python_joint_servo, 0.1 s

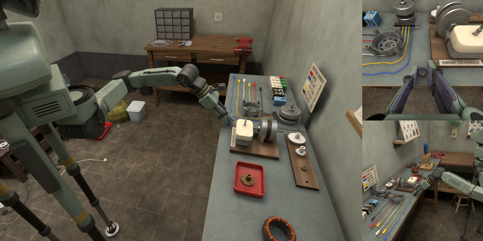R joints -54 84 75 122 -78 -63 160, 744 -165 33, 47 -53 -71, -75 -66 0, 19. Torso joints 571. Base. Camera 243 -603 524, 41 67 -62, 84 -55 -4
arm.servo_j([-0.945, 1.463, 1.318, 2.130, -1.354, -1.101, 2.787])
arm.gripper.move(0.019)
torso.move(0.571)
base.move(0.000, 0.000, 0.000)

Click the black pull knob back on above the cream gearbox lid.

arm.servo_j([-0.943, 1.471, 1.305, 2.127, -1.366, -1.108, 2.787])
arm.gripper.move(0.000)
